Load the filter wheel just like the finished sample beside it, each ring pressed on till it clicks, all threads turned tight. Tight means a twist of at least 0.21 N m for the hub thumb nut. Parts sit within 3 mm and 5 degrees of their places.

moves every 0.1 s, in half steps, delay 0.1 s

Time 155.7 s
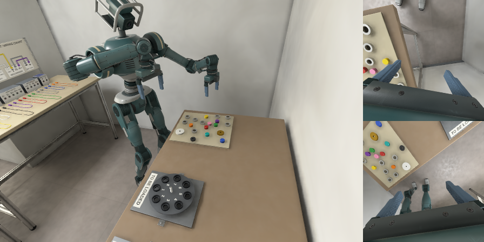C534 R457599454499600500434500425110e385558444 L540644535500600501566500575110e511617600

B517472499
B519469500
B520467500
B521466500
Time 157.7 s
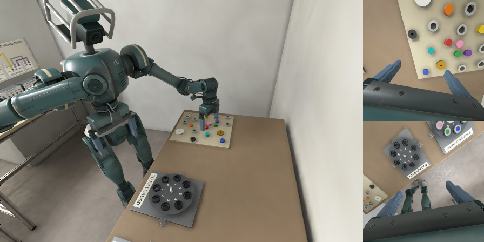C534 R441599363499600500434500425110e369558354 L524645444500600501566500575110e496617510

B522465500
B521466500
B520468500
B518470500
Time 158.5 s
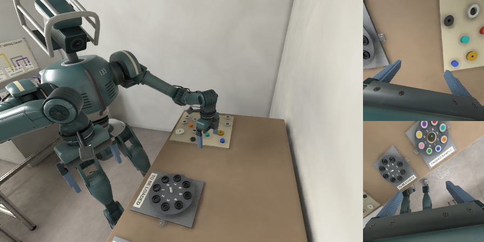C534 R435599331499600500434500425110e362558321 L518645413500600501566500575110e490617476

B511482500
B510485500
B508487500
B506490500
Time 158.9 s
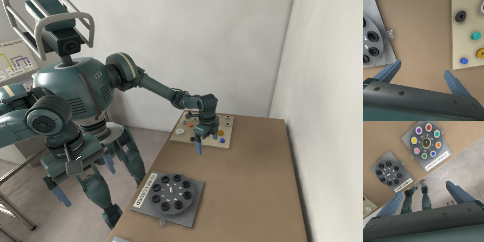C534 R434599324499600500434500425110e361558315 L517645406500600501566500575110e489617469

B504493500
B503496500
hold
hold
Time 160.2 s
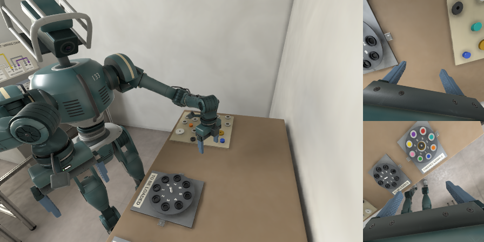C534 R431599318499600500431500428110e357558310 L519646407500600501578500563081e491613472

R457500454500516500500 L549522576499574502465
R467500465500514500500 L555526584500578500500
R477500478500510500500 L557530588498580499500
R488500490 L554534583498580499500
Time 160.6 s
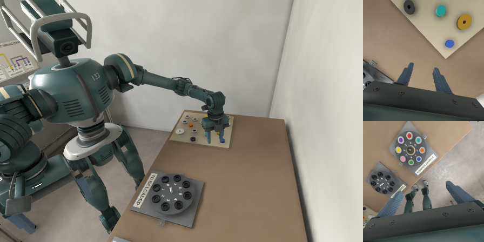C534 R423599309500600501423500436110e349559309 L529650422500600501599500517045e493605486

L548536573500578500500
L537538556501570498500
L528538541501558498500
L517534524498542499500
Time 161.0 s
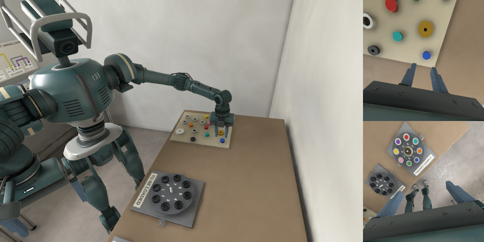C534 R421599307500600501422500438110e348560309 L539658437500600500593500463037e492603495

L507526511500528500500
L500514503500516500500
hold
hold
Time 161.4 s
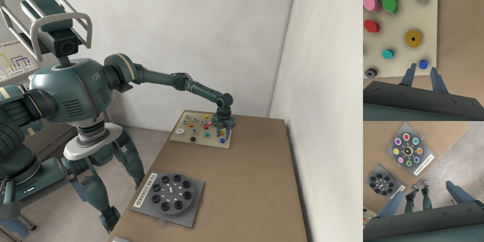C534 R421599307500600501422500438110e348560309 L541663440500600500582500443037e491603496

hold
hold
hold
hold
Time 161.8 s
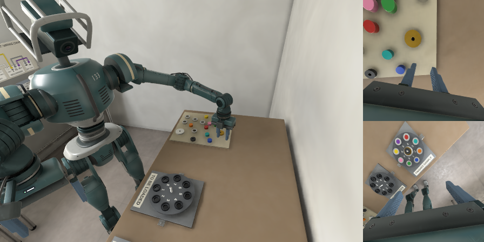C534 R421599307500600501422500438110e348560309 L541663440500600500582500443037e491603496

L493500502
L483500504
L474500507500498500500
L471500507
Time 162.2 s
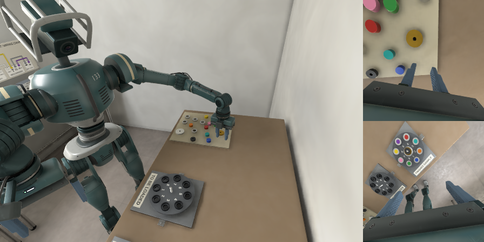C534 R421599307500600501422500438110e348560309 L539663441500600500582500443037e491603498

L475502505
L482504503
hold
L497502500
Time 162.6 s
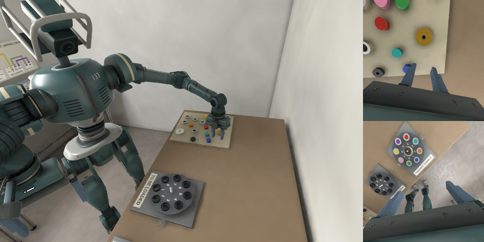C534 R421599307500600501422500438110e348560309 L534663442500600500583500444037e489602502

hold
hold
L500500500
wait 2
L490496502
L479494503
L465496505
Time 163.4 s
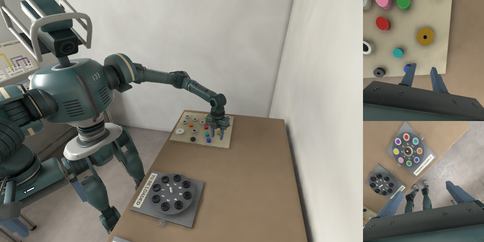C534 R421599307500600501422500438110e348560309 L533663442500600500582500443037e489602503

L458502507
L459512505
L468522505
L483524502
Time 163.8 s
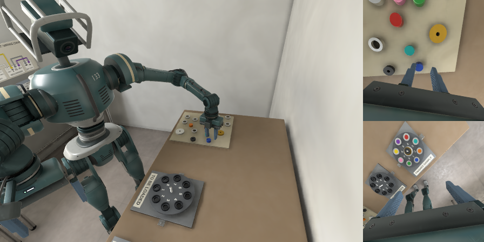C534 R421599307500600501422500438110e348560309 L526664443500600500583500444037e487601507

L494520501
hold
L500504500
hold
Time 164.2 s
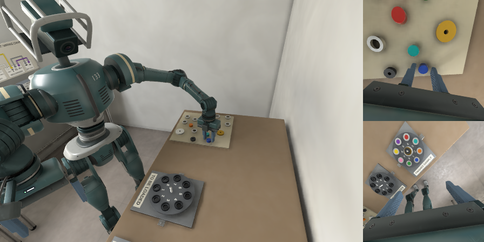C534 R421599307500600501422500438110e348560309 L523668443500600500583500444037e487601508

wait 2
L498500499500500500482
hold
L500500500
hold
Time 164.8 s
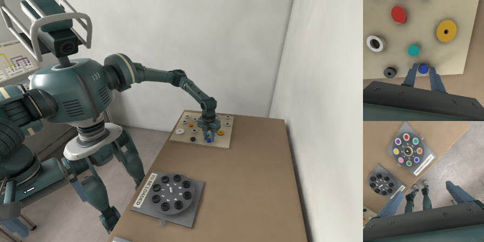C534 R421599307500600501422500438110e348560309 L523668443500600500583500444026e487602508

hold
hold
L500494500500500500493
L500482500500500500504
L497466497
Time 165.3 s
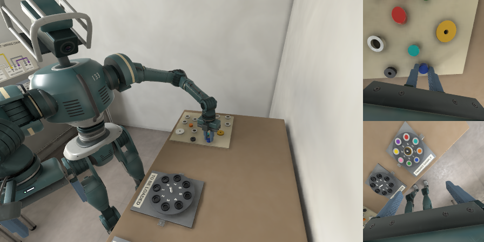C534 R421599307500600501422500438110e348560309 L523667443500600500583500444024e487601508

L494448495
L481440479
L463440457
L445452437
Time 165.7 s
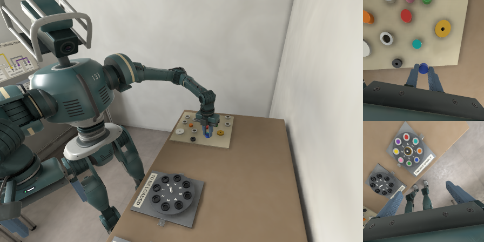C534 R421599308500600500422500438110e348560309 L520656440500600500583500444024e487599509

L436468424
L429482419
L428492418
L428496415
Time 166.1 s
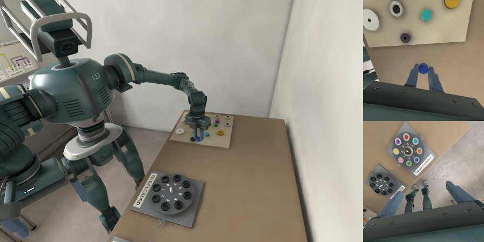C534 R421599307500600500422500438110e348560309 L507650424500600500583500444024e490603499

L428500415
L428500415e507520415
L426500416e512502416
L428500418e511492414
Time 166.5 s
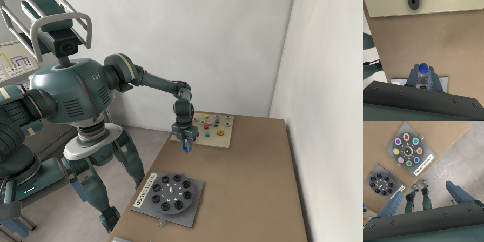C534 R421599307500600500422500438110e348560309 L492650407500600500583500444024e492610482

L428500415e507488410
L428502415e498494405
L428502415e486502403
R500500500 L429506419e484494406
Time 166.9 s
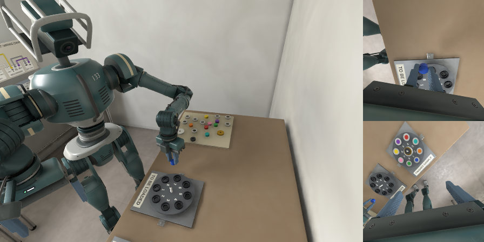C534 R421599307500600500422500438110e348560309 L477650389500600500583500444024e493608464

L434510423e480492414
L442518435
L454524446
L470524465
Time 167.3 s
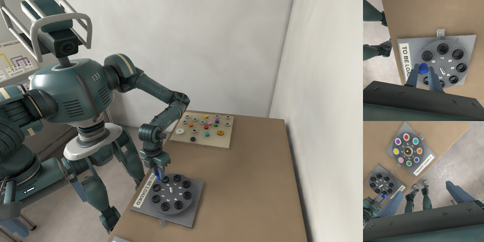C534 R421599307500600500422500438110e348560309 L464653374500600500583500444024e489608445

L484524482500502500500
L494518492
L498508499500500500500
L500502500
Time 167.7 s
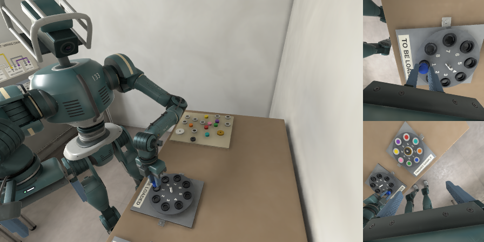C534 R421599307500600500422500438110e348560309 L461657370500600500582500443024e485610440

L500500500
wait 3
L501500498
L502502494
L502506494
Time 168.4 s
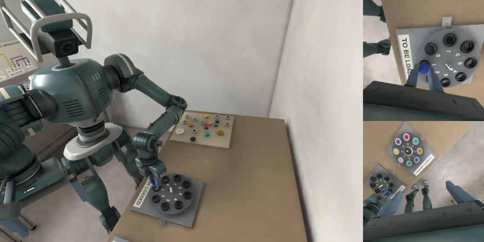C534 R421599307500600501422500438110e348560309 L461657370500600500582500443024e485610440

L503512497502500501500
L501514498
L500512500
L500510500
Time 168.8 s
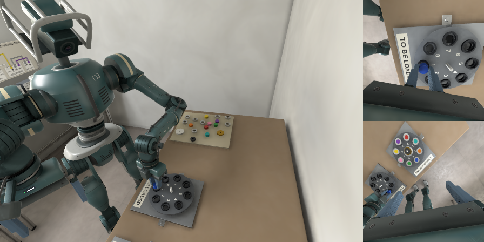C534 R421599307500600501422500438110e348560309 L461659369499600501582501443024e484611440

L502512501
L500510500
L500512500
hold
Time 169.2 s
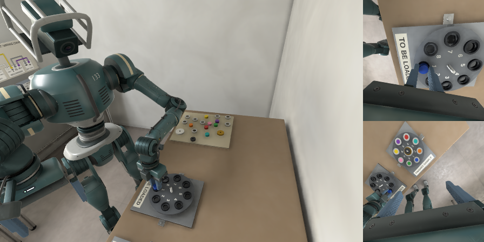C534 R421599308500600500422500438110e348560309 L461662369499600501582501443024e484612440

hold
L500504500500500500510
L500504500500500500508
hold
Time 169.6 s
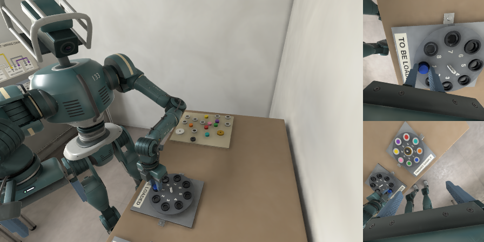C534 R421599307500600501422500438110e348560309 L461662369500600501582501443032e484612440

hold
L500492500
L502478501
L505466512500500500505
L511462530
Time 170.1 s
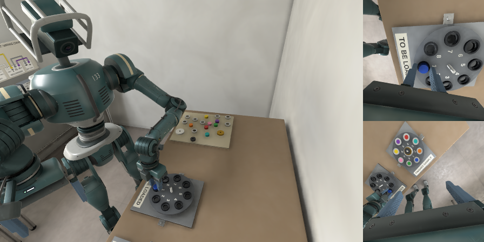C534 R421599307500600501422500438110e348560309 L461660369500600501582501443032e484611440

L520464558
L530472584
L536484602
L539492607
